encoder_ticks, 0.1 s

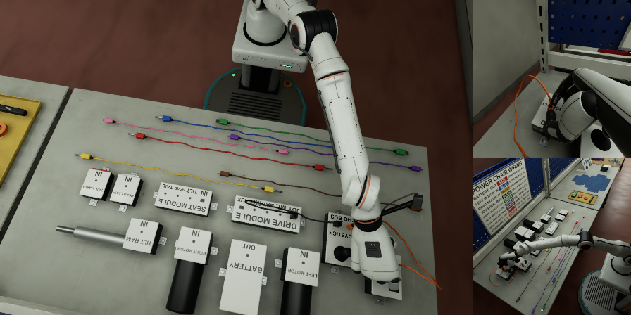R joints -25 63 46 21 26 5, 865 477 928, 2 56 -83, 100 6 7, 2, tips 24 48 155, 26 79 157, 9 64 89, -15 62 79, -31 59 72. Torso joints 505. Base. Camera 968 47 1790, -37 -6 -93, -18 98 1
1766,2760,2575,2284,2344,2102,2,24,48,155,26,79,157,9,64,89,-15,62,79,-31,59,72,505,0,0,2048

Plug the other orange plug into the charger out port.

1766,2766,2577,2296,2333,2097,0,26,61,149,28,68,151,9,64,89,-14,61,79,-30,59,72,505,0,0,2048
